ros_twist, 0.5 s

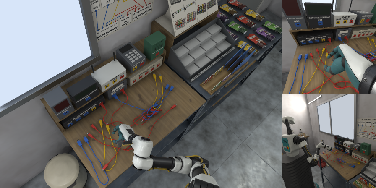R 434 -349 933, 52 24 -82, 49 -87 5, 16, tips 15 25 124, 16 69 126, 6 43 74, -10 40 66, -22 39 60. Base. Camera 228 -53 1967, 14 -49 -86, -93 -35 5

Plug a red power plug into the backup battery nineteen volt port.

twist: {linear: {x: -0.021, y: 0.115, z: -0.012}, angular: {x: 0.03, y: 0.03, z: 0.70}}
gripper: {position: 0.016}
thumb: {thumb_x: 0.000, thumb_y: 0.000, thumb_z: 0.000}
index: {index_x: 0.000, index_y: 0.000, index_z: 0.000}
middle: {middle_x: 0.000, middle_y: 0.000, middle_z: 0.000}
ring: {ring_x: 0.000, ring_y: 0.000, ring_z: 0.000}
little: {little_x: 0.000, little_y: 0.000, little_z: 0.000}
cmd_vel: {linear: {x: 0.000, y: 0.000}, angular: {z: 0.000}}
